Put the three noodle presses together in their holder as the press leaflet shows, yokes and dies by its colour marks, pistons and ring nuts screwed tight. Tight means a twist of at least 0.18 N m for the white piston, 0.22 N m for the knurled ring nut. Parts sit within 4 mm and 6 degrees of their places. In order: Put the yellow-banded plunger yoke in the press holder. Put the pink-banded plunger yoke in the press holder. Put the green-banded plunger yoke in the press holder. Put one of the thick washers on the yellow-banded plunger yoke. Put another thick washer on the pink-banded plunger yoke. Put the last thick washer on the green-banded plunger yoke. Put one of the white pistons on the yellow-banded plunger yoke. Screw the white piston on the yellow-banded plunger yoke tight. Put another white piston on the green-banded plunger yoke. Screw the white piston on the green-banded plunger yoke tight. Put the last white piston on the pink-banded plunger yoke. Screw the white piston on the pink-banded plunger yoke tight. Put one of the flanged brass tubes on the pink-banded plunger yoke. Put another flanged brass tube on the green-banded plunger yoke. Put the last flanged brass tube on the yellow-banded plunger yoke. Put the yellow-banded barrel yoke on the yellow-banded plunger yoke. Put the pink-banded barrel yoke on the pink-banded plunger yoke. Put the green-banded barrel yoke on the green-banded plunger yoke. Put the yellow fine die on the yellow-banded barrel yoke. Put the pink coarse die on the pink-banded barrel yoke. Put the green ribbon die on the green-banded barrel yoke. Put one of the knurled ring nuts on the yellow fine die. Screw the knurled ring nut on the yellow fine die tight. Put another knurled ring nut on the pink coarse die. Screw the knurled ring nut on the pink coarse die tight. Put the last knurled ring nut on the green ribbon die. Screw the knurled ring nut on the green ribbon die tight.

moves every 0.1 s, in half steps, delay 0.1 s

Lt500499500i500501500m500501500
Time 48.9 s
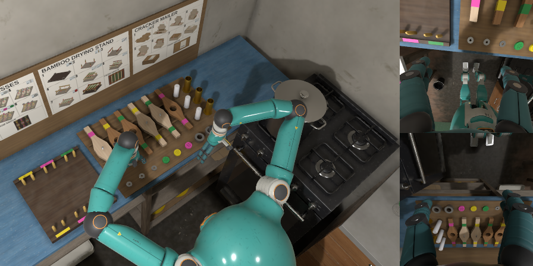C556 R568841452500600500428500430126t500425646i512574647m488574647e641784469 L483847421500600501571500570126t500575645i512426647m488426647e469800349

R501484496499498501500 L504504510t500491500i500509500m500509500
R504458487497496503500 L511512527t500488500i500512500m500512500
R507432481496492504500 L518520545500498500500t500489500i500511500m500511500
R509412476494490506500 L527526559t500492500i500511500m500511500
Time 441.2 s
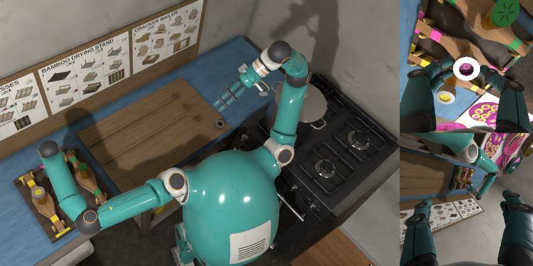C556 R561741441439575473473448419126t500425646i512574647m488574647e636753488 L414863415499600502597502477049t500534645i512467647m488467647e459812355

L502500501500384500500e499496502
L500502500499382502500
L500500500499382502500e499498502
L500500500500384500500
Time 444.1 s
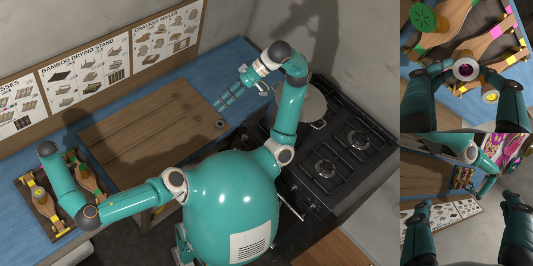C556 R561741441439575473473448419126t500425646i512574647m488574647e636753489 L414863415502600502499502400043t500531646i512471647m488471647e459807356

Lt500490497i500507498m500507498
Lt500481494i500514496m500514496
Lt500474490i500519494m500519494
L500500500500502500500
L502502501500518500500t500476492i500519495m500520495
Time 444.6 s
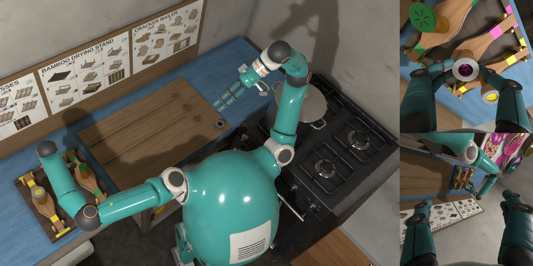C556 R561741441439575473473448419126t500425646i512574647m488574647e636753489 L414863415502600502499502400040t500529645i512472646m488472646e459807356

L502506501500538500500t500476492e497506501
L500508500500572500500
L500510500500602500500e497506503
L500510500498616499500e496506505
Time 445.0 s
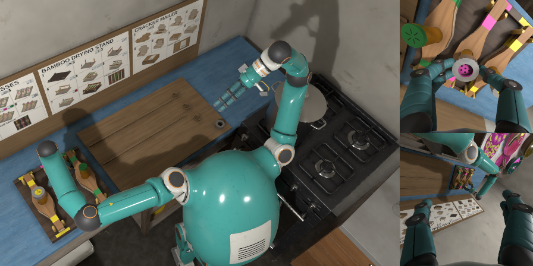C556 R561741441439574473473448419126t500425646i512574647m488574647e636753489 L414863415502600501459502409039t500528645i512472646m488472646e459808356

L500510500498618499500e496504505
L503510499498618499500e500504500
L503510499500620500500e500504500
L501510498499618497500e500504500
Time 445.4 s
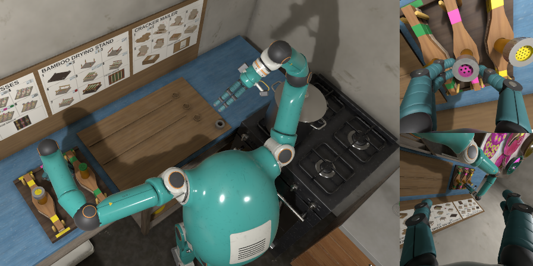C556 R561741441439574473473448419126t500425646i512574647m488574647e636753489 L414863415501600499403501475039t500529645i512472646m488472646e458809357

L501510498499618497500e501502498
L503510497498618499500e502504496
L503510497498620499500e502506494
L502510496499620497500e502506494
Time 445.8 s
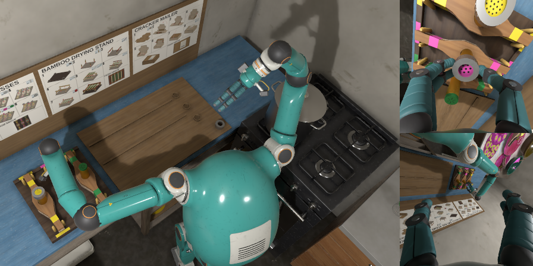C556 R561741441439574473473448419126t500425646i512574647m488574647e636753489 L414863415500600498420501560039t500529645i512472646m488472646e458809357

L502510496499618497500e502506494
L502510496500618500500e502506494
L500510496500618500500e506502492
L500510496498620499500e502508494
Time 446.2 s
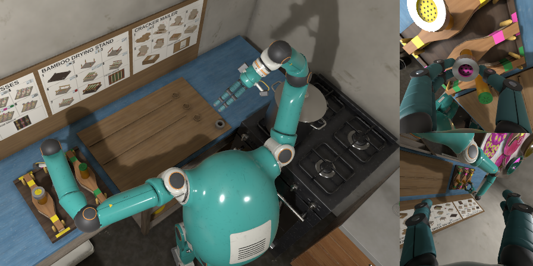C556 R561741441439574473473448419126t500425646i512574647m488574647e636753489 L414863415498600499497501600039t500529645i512472646m488472646e458811356

L500510494498618499500e502508494
L500510494499618497500e502508494
L500510494499618497500e502506494
L498510495498618499500e502506496
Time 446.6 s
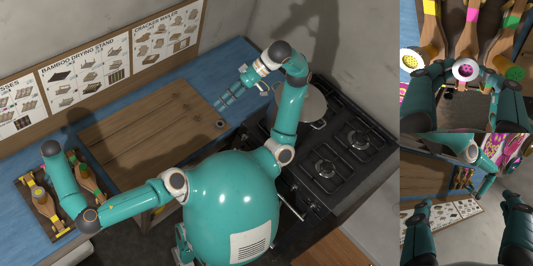C556 R561741441439574473473448419126t500425646i512574647m488574647e636753489 L414863415498600501576501565039t500529645i512472646m488472646e459812355

L498510495500618500500e501504498
L499510497501618498500e501504498
L497510497498618499500e501504498
L497510497498608499500e500502500
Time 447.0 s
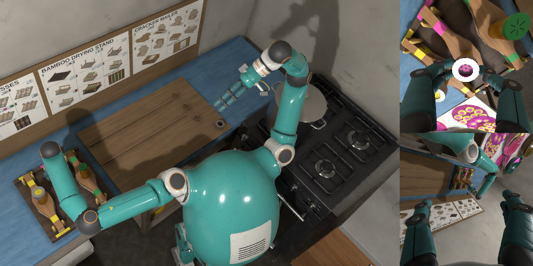C556 R561741441439574473473448419126t500425646i512574647m488574647e636753489 L414864415499600503598502481039t500529645i512472646m488472646e459813355

L499510497498594499500e500502500
L499510497498558499500e500500500
Le500500500
L498510499499504497500
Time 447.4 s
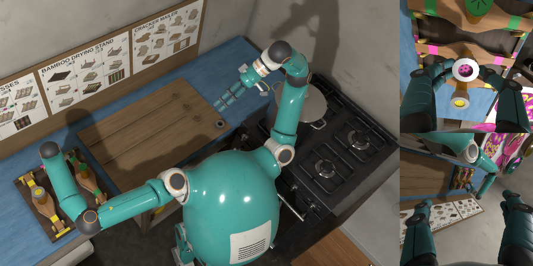C556 R561741441439574473473448419126t500425646i512574647m488574647e636753489 L414864415499600503573502432039t500529645i512472646m488472646e459813355

hold
hold
L498502499t500482494i500515496m500515496
L499496497500498500500t500494499i500505499m500505499
Lt500501500i500499500m500499500
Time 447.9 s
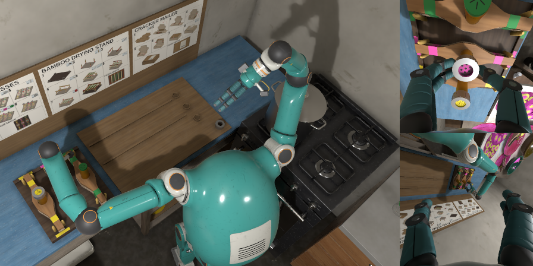C556 R561741441439574473473448419126t500425646i512574647m488574647e636753489 L414863415500600503572502431040t500529645i512472646m488472646e459813355

L500498500500496500500t500502500i500498500m500498500
L500498500500482500500t500502500i500497500m500497500
L500498500500460500500t500503500i500497500m500497500
L500500500500428500500e501502498
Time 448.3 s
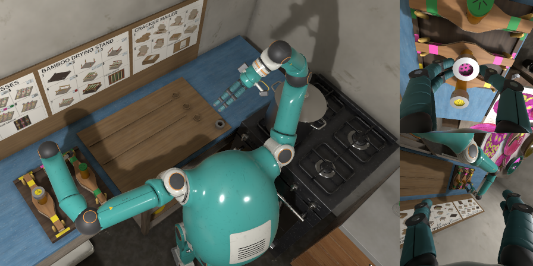C556 R561741441439574473473448419126t500425646i512574647m488574647e636753488 L414863415500600503577502436045t500532645i512470646m488470646e459813355

L500500500500398500500i500498500m500498500
L500500500500384500500i500498500m500498500e500498500
L500502500498384499500t500501500
L502502501500384500500e499498502
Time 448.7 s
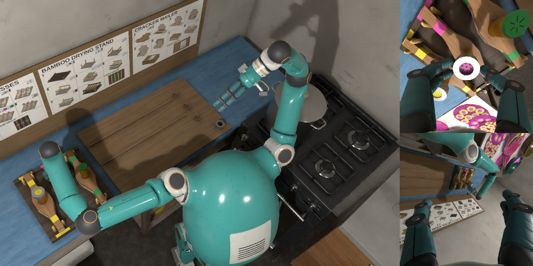C556 R561741441439575473473448419126t500425646i512574647m488574647e636753489 L414863415498600502600502500050t500534645i512467646m488467646e459812355

L502500501499382502500
L500500500499382502500e499498502
L500500500500382500500
L500500500500382500500e498496504
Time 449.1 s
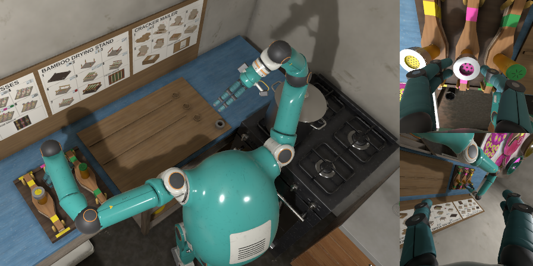C556 R561741441439574473473448419126t500425646i512574647m488574647e636753489 L414863415497600500562502578051t500535645i512467646m488467646e459811355

L500500500500382500500
L500500500500382500500e499498502
L500500500500384500500
L500500500499382502500e498494504
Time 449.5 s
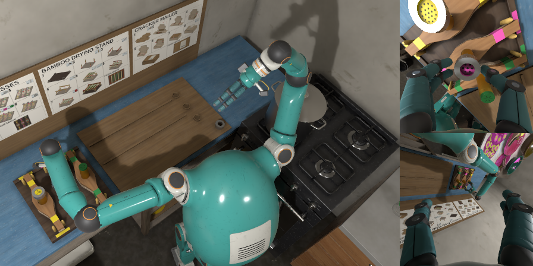C556 R561741441439575473473448419126t500425646i512574647m488574647e636753489 L414863415499600498478501597051t500535645i512467646m488467646e459810356

L500502500499380502500
L499500502500384500500e499500502
L500500500500384500500
L500500500500382500500e499498502
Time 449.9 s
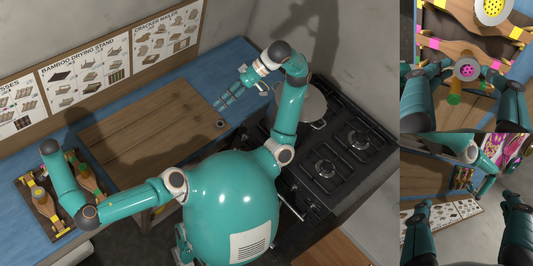C556 R561741441439574473473448419126t500425646i512574647m488574647e636753489 L414863415500600498410501544051t500535645i512467646m488467646e458809357

L500500500500384500500
L500500500500382500500e500498500
L500500500500382500500
L500500500500382500500e501500498
